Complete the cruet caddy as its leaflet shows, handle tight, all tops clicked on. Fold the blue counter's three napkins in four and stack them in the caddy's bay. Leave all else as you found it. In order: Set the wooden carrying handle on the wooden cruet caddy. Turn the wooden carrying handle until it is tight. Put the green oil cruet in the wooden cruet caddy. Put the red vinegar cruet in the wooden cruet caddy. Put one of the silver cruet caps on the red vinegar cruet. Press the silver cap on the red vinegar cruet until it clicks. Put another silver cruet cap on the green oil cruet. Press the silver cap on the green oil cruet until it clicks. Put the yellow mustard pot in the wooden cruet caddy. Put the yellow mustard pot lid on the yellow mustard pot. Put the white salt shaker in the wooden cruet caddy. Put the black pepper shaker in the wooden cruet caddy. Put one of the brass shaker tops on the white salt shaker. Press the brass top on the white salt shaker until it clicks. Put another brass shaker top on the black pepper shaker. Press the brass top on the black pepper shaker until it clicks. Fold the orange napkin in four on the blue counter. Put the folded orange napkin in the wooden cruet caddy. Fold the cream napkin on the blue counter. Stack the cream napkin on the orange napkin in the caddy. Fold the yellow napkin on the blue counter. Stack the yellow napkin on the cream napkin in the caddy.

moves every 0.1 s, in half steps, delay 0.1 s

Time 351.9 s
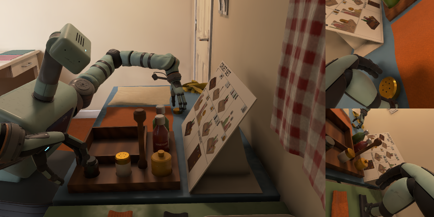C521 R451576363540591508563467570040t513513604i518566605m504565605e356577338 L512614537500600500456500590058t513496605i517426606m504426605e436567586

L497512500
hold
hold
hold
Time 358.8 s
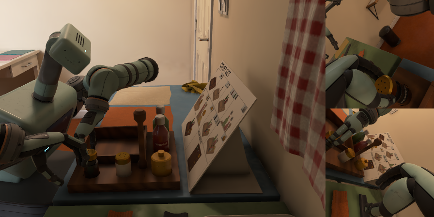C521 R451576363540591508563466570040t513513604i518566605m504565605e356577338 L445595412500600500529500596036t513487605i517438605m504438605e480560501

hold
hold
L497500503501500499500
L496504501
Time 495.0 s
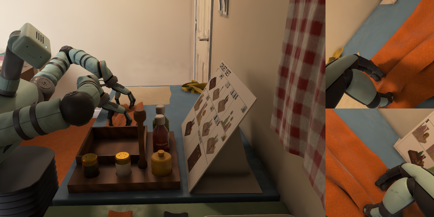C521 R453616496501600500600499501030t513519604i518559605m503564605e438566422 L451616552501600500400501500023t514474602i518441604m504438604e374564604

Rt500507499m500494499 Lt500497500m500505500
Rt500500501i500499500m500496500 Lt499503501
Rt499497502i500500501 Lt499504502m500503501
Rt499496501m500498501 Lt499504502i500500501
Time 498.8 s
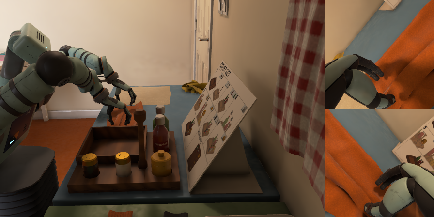C521 R452610497501600500600499509040t513514604i518566606m503566605e425539424 L452610551501600500400501508039t513486604i518435605m504433605e374563604

R492468506501480501500 L508470494501520501500t500502500i500499500
R492472506500478500500i500501500 L510472493501520501500i500499500
R492476506500478500500 L510474490500522500500
R490482510501476501500 L508482486500524500500
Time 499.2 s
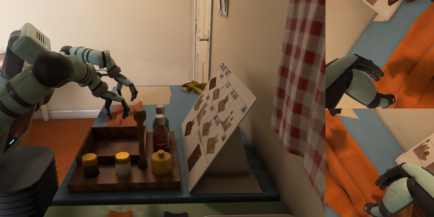C521 R450604499500600500597500525039t513513604i518565606m503565605e425539420 L455604550500600500403500524040t513487604i518434605m504434605e376564604

R490490513500474500500 L508490483500526500500
R492494514500474500500 L510494481500526500500
R493496516500474500500 L510496481500526500500
R492498514500472500500 L508496480500528500500
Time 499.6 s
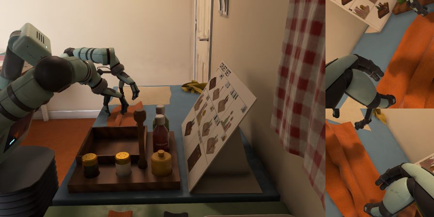C521 R449602502500600499590500543040t513513604i518565606m503565605e428543418 L457602547500600500409500543040t513487604i518434605m504434605e381568604

R492498514503472500500 L508498480499528499500e525514497
R492498514503472500500 L508498480499528499500
R492498514500472500500 L508496480500528500500
R492498517500474500500 L510496481500528500500
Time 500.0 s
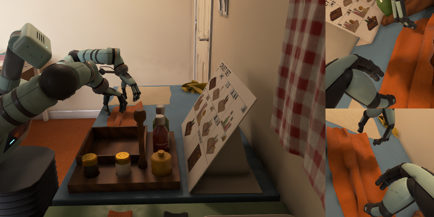C521 R447603506500600500579500562040t513513604i518565606m503565605e431548417 L459603542500600500421500561040t513487604i518434605m504434605e386570603

R490498516500474500500 L510498481500526500500
R492496514500472500500 L508498480500526500500
R492498514500472500500 L507498479500528500500
R490498516501472501500 L508498480500528500500
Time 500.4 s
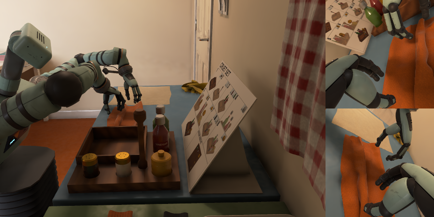C521 R446603509500600499564500577040t513513604i518565606m503565605e433552417 L462603538500600500436500577040t513487604i518434605m504434605e393575602

R490498516501472501500 L510498481500528500500
R492498514500472500500 L510496481500528500500
R492498514501472499500 L508496480501526499500
R492498514501474499500 L508498480501526499500
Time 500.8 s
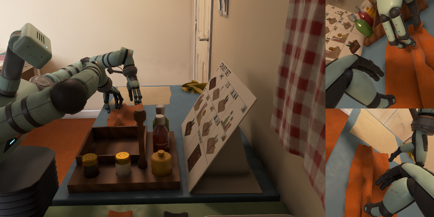C521 R445603513500600499546500589040t513513604i518565606m503565605e435558418 L465603535500600500454500589040t513487604i518434605m504434605e401579598

R490498516500474500500 L508498480500528500500
R490498516501472501500 L508496480500528500500
R492498514501472501500 L508498480500526500500
R492496514500474500500 L508498480500526500500
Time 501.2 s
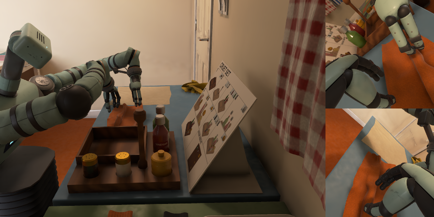C521 R443603517500600500526500597040t513513604i518565606m503565605e437563421 L467603531500600500474500596040t513487604i518434605m504434605e408582594

R492498514500476500500 L507496482500524500500
R492498511500478500500 L505496486499520499500
R493498507501482499500 L504496487500518497500
R494496506501488499500 L503496491501512499500
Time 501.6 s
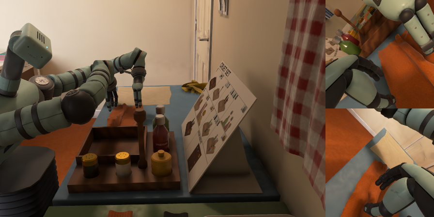C521 R442603520500600500508500600040t513513604i518565606m503565605e437567425 L469603527500600500491500600040t513487604i518434605m504434605e414584589

R497496503500494500500 L501496493500508500500
R497498500500496500500
hold
hold
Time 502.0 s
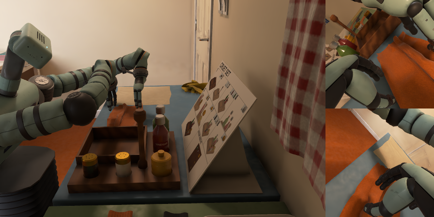C521 R441603521500600500503500600040t513513604i518565606m503565605e438568425 L470603526500600500496500600040t513487604i518434605m504434605e415584588

hold
R497504503 L497506494500502500500
R497516506501498501500 L496518490
R499528507503496500500 L496528487500504500500
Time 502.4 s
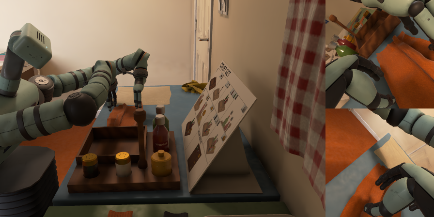C521 R441605522500600500502500600040t513513604i518565606m503565605e438569426 L469605525500600500497500600040t513487604i518434605m504434605e415585588

R499536510501496499500 L496534487497504500500
R497534506501496499500 L497534492
R497528500 L496528496500502500500
R499520499 L497518497
